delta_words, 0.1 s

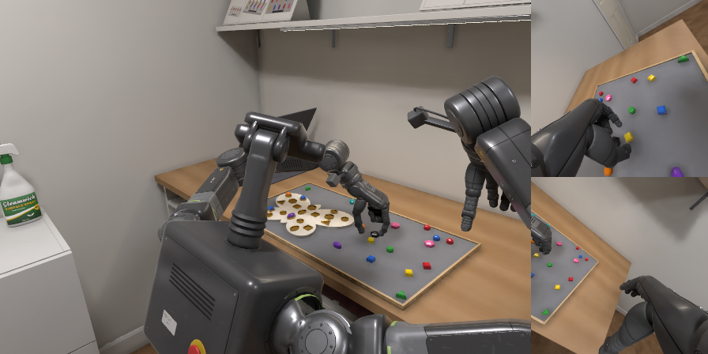R 352 316 597, 0 100 0, 77 0 63, 96, tips 15 -12 123, 21 106 124, 4 106 125, -13 107 122, -28 104 102. L 250 516 907, 0 100 0, -94 0 34, 20, tips 15 -23 124, 15 -72 126, 6 -44 74, -10 -40 66, -21 -39 60. Base. Camera 561, -2 36 93, 100 6 0

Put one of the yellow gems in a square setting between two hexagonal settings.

R right 0 L down 4 close 1t500499500i500502500m500501500r500500499l500500500 B500500500
